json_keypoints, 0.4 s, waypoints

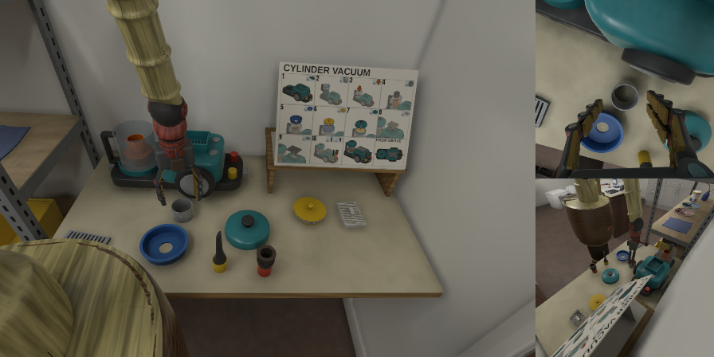R 527 -141 84, -1 1 -100, 24 -97 -1, 83. Camera -117 -231 703, 73 -18 -65, -18 -98 8
{"arm": {"points": [527.9, -142.1, 204.0, 515.0, -90.6, 84.6, 539.5, -191.1, 83.4]}}

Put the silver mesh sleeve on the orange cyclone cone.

{"arm": {"points": [528.0, -141.7, 196.4, 515.2, -90.1, 77.0, 539.7, -190.6, 75.8]}}
